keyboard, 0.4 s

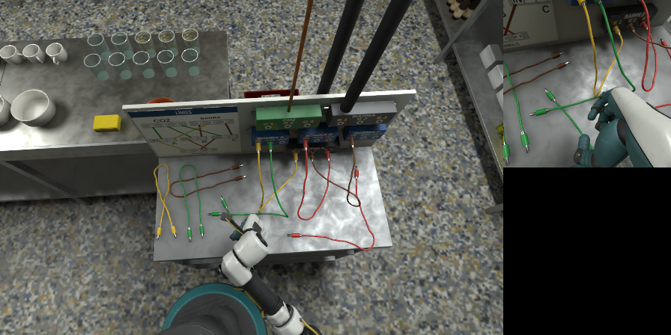R -49 1015 174, -49 87 -2, 57 34 75, 13, tips 17 27 107, 17 67 108, 6 43 74, -10 40 66, -21 39 60. Base. Camera 2003, -1 93 36, 100 1 0

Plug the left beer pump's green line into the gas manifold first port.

> a1 f1 w2 x1 B 57 73 -4.4
